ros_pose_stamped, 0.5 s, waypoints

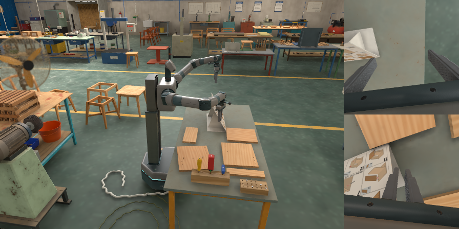R 580 -192 149, 0 0 -100, -50 -87 0, 16. L 560 417 359, 0 0 -100, 0 100 0, 128. Base. Camera 349 -2299 1220, -10 89 -44, 99 11 -1
right_pose: {position: {x: 0.5797, y: -0.1923, z: 0.1485}, orientation: {x: -0.966, y: 0.258, z: -0.001, w: 0.001}}
right_gripper: {position: 0.0158}
left_pose: {position: {x: 0.5602, y: 0.4167, z: 0.3586}, orientation: {x: 0.000, y: -1.000, z: 0.000, w: 0.001}}
left_gripper: {position: 0.1280}
base: {forward: 0.0000, left: 0.0000, turn_left: 0.000}

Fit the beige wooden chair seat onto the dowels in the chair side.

right_pose: {position: {x: 0.5801, y: -0.1915, z: 0.1476}, orientation: {x: -0.967, y: 0.256, z: -0.001, w: -0.001}}
right_gripper: {position: 0.0159}
left_pose: {position: {x: 0.5604, y: 0.4170, z: 0.3584}, orientation: {x: 0.000, y: -1.000, z: 0.000, w: 0.000}}
base: {forward: 0.0106, left: 0.0191, turn_left: -0.014}
